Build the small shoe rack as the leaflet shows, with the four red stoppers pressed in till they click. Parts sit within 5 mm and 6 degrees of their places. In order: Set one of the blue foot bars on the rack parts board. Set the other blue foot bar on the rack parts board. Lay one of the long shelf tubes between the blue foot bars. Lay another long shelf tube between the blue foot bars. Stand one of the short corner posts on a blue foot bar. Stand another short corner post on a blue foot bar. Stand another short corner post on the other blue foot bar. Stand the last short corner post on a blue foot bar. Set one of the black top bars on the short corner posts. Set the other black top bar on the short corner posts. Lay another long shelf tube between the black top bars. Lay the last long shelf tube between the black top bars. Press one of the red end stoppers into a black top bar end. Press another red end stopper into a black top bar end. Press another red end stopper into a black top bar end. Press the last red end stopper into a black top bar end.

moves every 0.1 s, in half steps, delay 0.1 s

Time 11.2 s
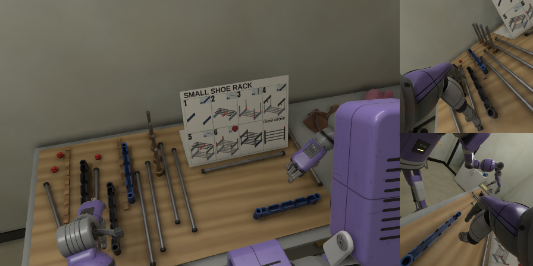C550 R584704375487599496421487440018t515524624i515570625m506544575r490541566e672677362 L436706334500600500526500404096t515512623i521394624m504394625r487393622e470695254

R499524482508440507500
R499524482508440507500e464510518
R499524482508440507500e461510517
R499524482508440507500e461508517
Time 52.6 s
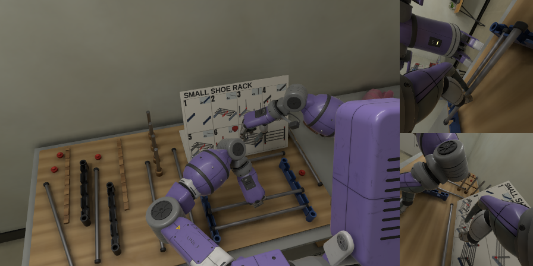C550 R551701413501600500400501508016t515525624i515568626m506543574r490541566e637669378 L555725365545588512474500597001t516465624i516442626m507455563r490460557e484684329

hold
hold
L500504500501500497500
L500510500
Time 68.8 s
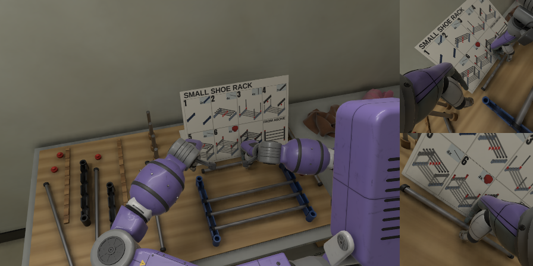C550 R551737412500600499473501596012t515527624i515566625m506543574r490541566e632685374 L501708390500600500483500401011t515472624i515434625m507457574r490460566e460665300

R500500500
hold
Rt500502500i500498500
Rt500505500i500496500
Ri500496500
Rt500504500i500496500
Rt499504500i500495500
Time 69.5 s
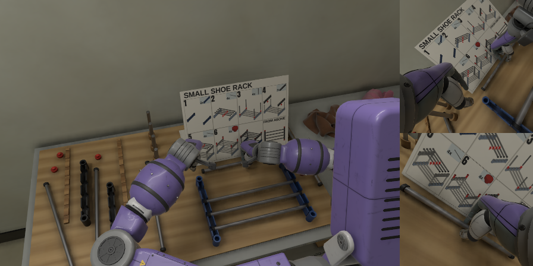C550 R551737412500600499472500596007t515531624i516563625m506543574r490541566e632686374 L501708390500600500483500401011t515472624i515434625m507457574r490460566e460665300

Rt499504500i500495500
Rt500504500i501495500
Rt501503499i501496499
Rt501509496i502490496m500500497r500500498
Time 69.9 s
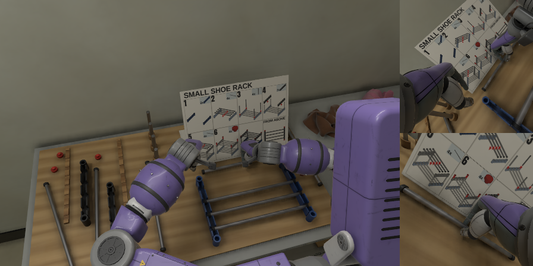C550 R551737412500600500472500596002t515534625i516559626m506543574r490541566e632686374 L501708390500600500483500401011t515472624i515434625m507457574r490460566e460665300

Rt502516494i503485493r500500497
Rt501517494i502485494m500500497r500500497
R500496500m500500497r500500497
R499488498m500500497r500500497
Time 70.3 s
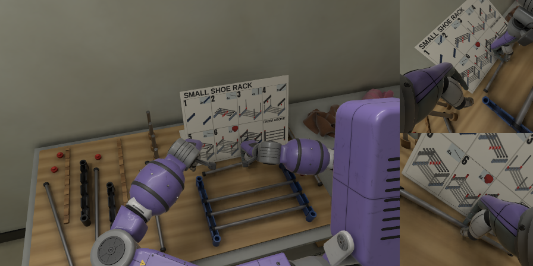C550 R551737412500600499472501596000t515535624i517557625m506544571r490541563e632686374 L501708390500600500483500401011t515472624i515434625m507457574r490460566e460665300

R500474496i503485494m500500497r500500497
R499462487t503516495m500500497r500500497
R498448471
R497440454m500500497r500501497e500476509
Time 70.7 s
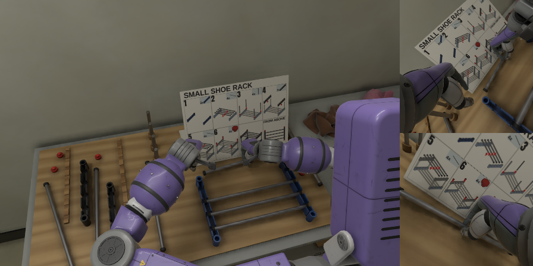C550 R551732411500600500472500596000t515536624i517558625m506544568r490541559e633684374 L501708390500600500483500401011t515472624i515434625m507457574r490460566e460665300

R496452436500502500500e498482508
R496468422m500500497e490494503
R496492427499502498500m500501498r500501499e487506498
R497510445
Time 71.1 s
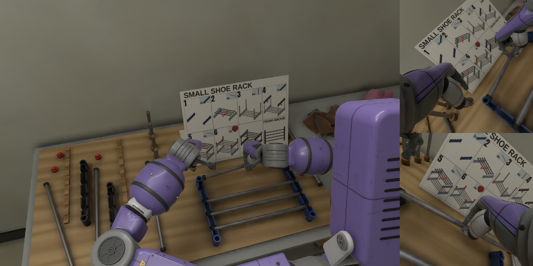C550 R550722398500600500473500596000t515536624i517558625m506544565r490542557e633681376 L501708390500600500483500401011t515472624i515434625m507457574r490460566e460665300

R497518465
R497514486
R501510497
hold
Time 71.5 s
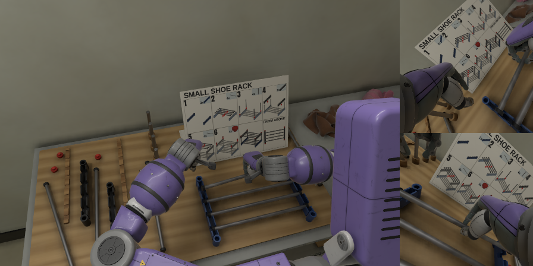C550 R549725390500600500474500597001t515536624i517558625m506545563r490542556e631683375 L501708390500600500483500401011t515472624i515434625m507457574r490460566e460665300

hold
hold
Rt503516494m500500499r500498501
hold
hold
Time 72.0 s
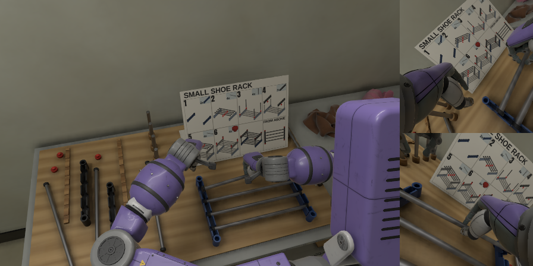C550 R550725390500600500474500597001t515536624i517558625m506545563r490542556e631684375 L501708390500600500483500401011t515472624i515434625m507457574r490460566e460665300

Rr500498501
hold
Rr500498501
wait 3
R497504499500506500500
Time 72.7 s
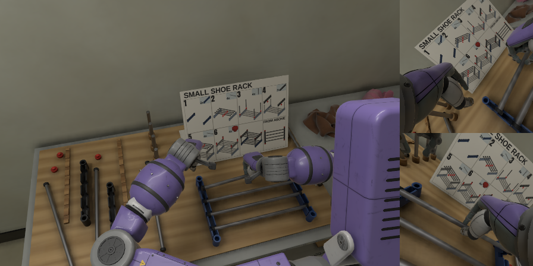C550 R550725390500600500474500597001t515536624i517558625m506545562r490538558e631684375 L501708390500600500483500401011t515472624i515434625m507457574r490460566e460665300

R497508499500510500500
R498514501502510499500
R498520501502506499500
R500526500
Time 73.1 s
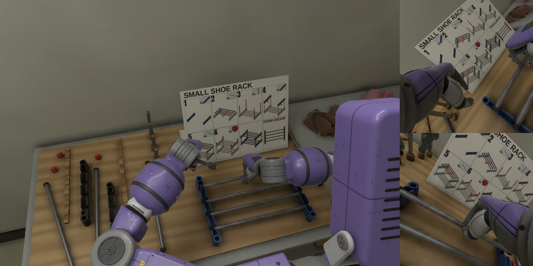C550 R549727390501600500480500598001t515536624i517558625m506545562r490538558e630685374 L501708390500600500483500401011t515472624i515434625m507457574r490460566e460665300

R500526500
R500520500
R500512500
R500506500
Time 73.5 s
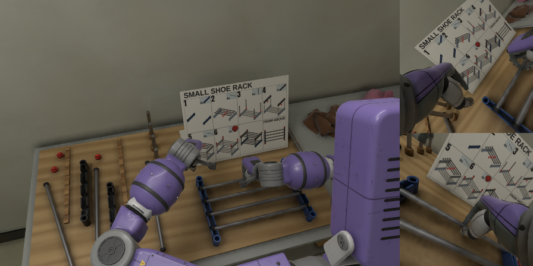C550 R549732390501600500480500598001t515536624i517558625m506545562r490538558e629687373 L501708390500600500483500401011t515472624i515434625m507457574r490460566e460665300

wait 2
Rt502512496i501488496 Lt500503500i500497500
Rt501504499i501496499
Rt500499500i500501500 Li500498500
Rt500499500i500501500
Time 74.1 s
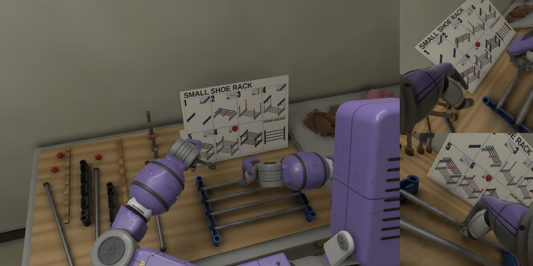C550 R549732390501600500480500598001t515535624i517558625m506545562r490538558e629688373 L501708390500600500483500401014t515473624i515433625m507457574r490460566e460665300

Rt500498500i500502500
Rt500498500i500502500
Rt500495500i499504500m500500502r500500501
Ri499504500m500499506r500501504
